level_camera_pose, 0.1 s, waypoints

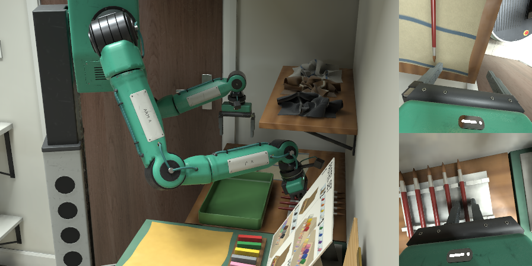R 329 808 1461, 41 91 -10, -23 0 -97, 26. L 138 742 1968, 1 100 0, -97 1 23, 110. Base. Camera 1629, 0 35 94, 100 1 0
R582702615541591490477500403026 L535686742501600500403501523110 B500500500

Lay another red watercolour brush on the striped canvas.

R582702615541591490477500403003 L535686742501600500402501522110
